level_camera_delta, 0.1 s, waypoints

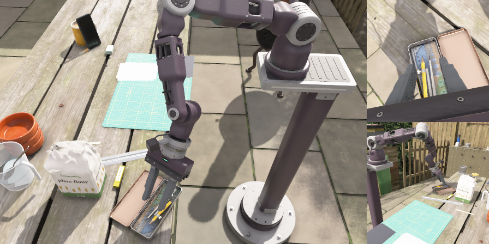R -76 702 362, -33 82 -47, -82 0 58, 41. Camera 768, 0 74 67, 100 0 0

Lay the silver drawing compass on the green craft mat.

R488519476500508500499
